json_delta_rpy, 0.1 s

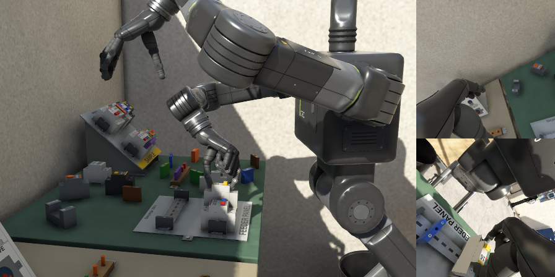R 296 38 113, 6 31 -95, -98 19 0, 26, tips 15 18 124, 15 73 125, 6 45 63, -10 42 56, -22 42 51. L 496 92 388, 0 0 -100, -100 0 0, 96, tips 15 12 123, 21 -106 124, 4 -106 125, -13 -107 122, -28 -104 102. Base. Camera 376 996 458, -5 -97 -23, -100 4 1

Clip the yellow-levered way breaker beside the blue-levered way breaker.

{"right": {"position": {"x": -0.6, "y": 1.2, "z": -9.5}, "grip": 0.11}}
